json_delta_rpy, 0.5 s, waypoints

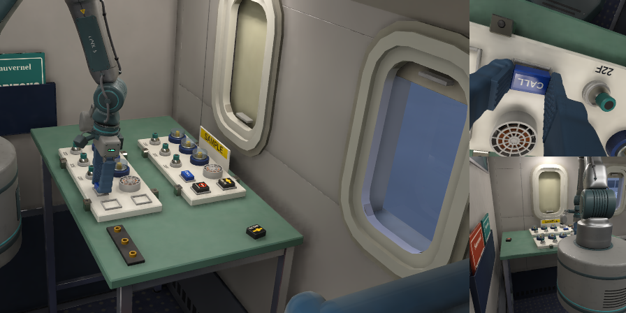R 364 -80 45, -9 10 -99, 1 100 10, 39. Base. Camera -17 -1403 755, 47 78 -41, 88 -47 9

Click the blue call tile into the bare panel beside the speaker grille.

{"arm": {"position": {"x": -2.7, "y": -3.2, "z": -2.9}, "rotation": {"roll": 3.2, "pitch": -5.1, "yaw": -0.3}, "grip": 0.32}}
